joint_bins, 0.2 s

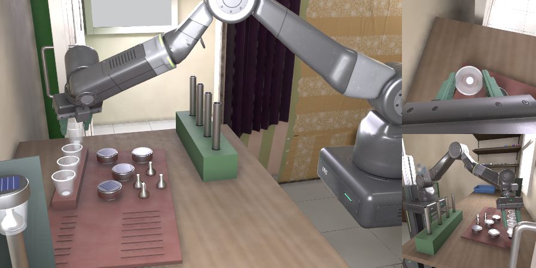R joints 7 69 46 -35 52 -104, 806 -247 105, 22 -48 -85, -90 -43 0, 48. Torso joints 455. Camera 628 818 527, -14 -91 -39, -99 14 1

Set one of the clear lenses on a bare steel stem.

131 112 140 130 132 126 82 128
